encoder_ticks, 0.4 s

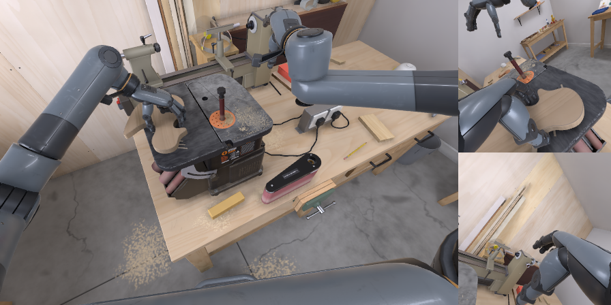R joints 70 79 -79 120 4 -57 102, 671 -189 1298, 64 -1 -77, 77 -6 64, 93, tips 17 -8 123, 28 100 125, 6 102 125, -17 101 121. L joints 43 39 -27 86 89 -87 -42, 584 129 1109, -17 -5 -98, -13 99 -3, 70, tips 17 -3 124, 27 -90 125, 6 -90 125, -13 -40 67. Torso joints 836. Base. Head -7 54. Camera 122 -10 1580, 58 -7 -81, -12 -99 0
2847,2941,1146,3413,2093,1397,3206,93,17,-8,123,28,100,125,6,102,125,-17,101,121,2542,2494,1738,3029,3061,1058,1570,70,17,-3,124,27,-90,125,6,-90,125,-13,-40,67,836,0,0,2048,1970,2668

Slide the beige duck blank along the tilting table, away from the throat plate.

2956,2744,1168,3386,2388,1030,3233,57,17,11,124,27,81,125,6,82,125,-16,82,121,2556,2497,1775,3043,3090,1054,1666,65,17,-4,124,27,-85,125,6,-85,125,-13,-40,67,833,0,0,2048,1971,2668
